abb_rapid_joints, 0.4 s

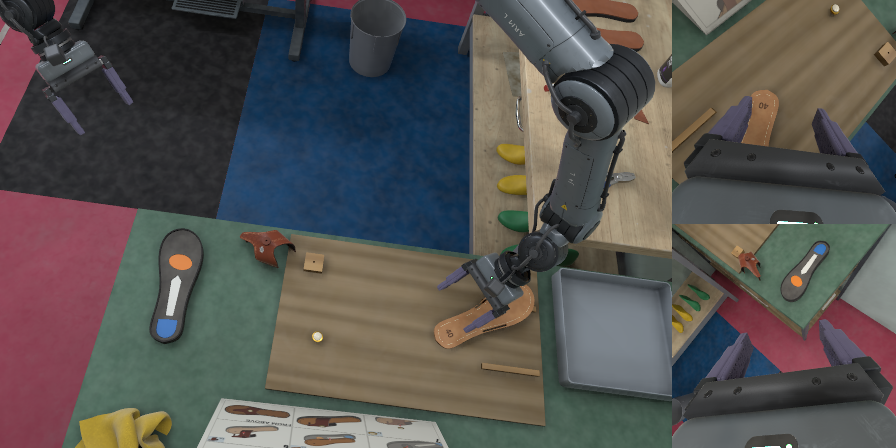R joints 61 37 -83 89 -54 8 -136, 472 -54 257, -7 62 -78, 100 4 -6, 94. L joints -21 80 -78 71 44 17 -92, 132 631 95, 56 -15 -82, -19 -98 6, 85. Torso joints 661. Base. Camera 607 686 1119, -35 -30 -89, -76 64 8
T_ROB_R: MoveAbsJ [61.3,37.4,-82.6,89.3,-54.1,7.8,-135.9], vmax, fine, tool0;
T_ROB_R: g_MoveTo 94.0;
T_ROB_L: MoveAbsJ [-20.8,80.3,-77.7,71.2,44.2,17.0,-92.0], vmax, fine, tool0;
T_ROB_L: g_MoveTo 85.4;
Set_torso [660.7];
Set_base [0.0,0.0,0.0];

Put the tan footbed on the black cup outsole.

T_ROB_L: MoveAbsJ [-23.0,68.9,-75.9,45.8,49.9,31.8,-86.3], vmax, fine, tool0;
Set_base [-0.1,0.1,0.0];
